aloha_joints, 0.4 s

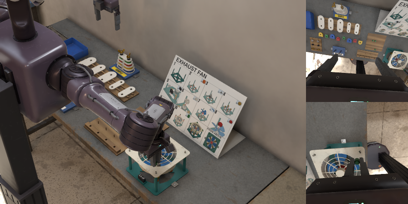R joints 78 98 -109 127 -63 -17 28, 264 -388 161, 0 0 -100, -100 7 0, 15. L joints 136 20 -124 90 -75 42 153, 509 114 468, 0 0 -100, 0 -100 0, 110. Torso joints 923. Base. Camera -576 -1173 1452, 55 52 -65, 68 -73 -1
[2.370, 0.345, -2.159, 1.575, -1.311, 0.738, 2.673, 1.00, 1.362, 1.717, -1.910, 2.210, -1.094, -0.293, 0.489, 0.13, 0.923, 0.000, 0.000, 0.000]

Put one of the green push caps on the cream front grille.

[2.368, 0.343, -2.161, 1.572, -1.310, 0.737, 2.671, 1.00, 1.390, 1.773, -1.996, 2.182, -1.035, -0.304, 0.391, 0.00, 0.924, 0.000, 0.000, 0.000]
